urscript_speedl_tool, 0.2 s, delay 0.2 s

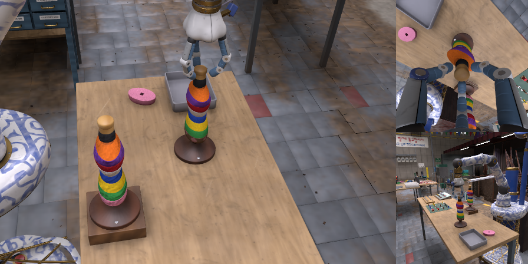R 38 555 832, -1 100 0, 31 1 -95, 39, tips 0 -27 147, 24 13 147, -24 14 146. Base. Camera 1610, 4 67 74, 100 -6 0

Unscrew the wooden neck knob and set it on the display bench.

speedl(in_tool([-0.001, 0.001, 0.002, -0.04, -0.02, 2.20]), a=5)
rq_move(205)
set_thumb([0.000, 0.039, 0.001])
set_index([-0.033, -0.019, 0.000])
set_middle([0.033, -0.023, 0.001])
set_base([0.000, 0.000, 0.00])
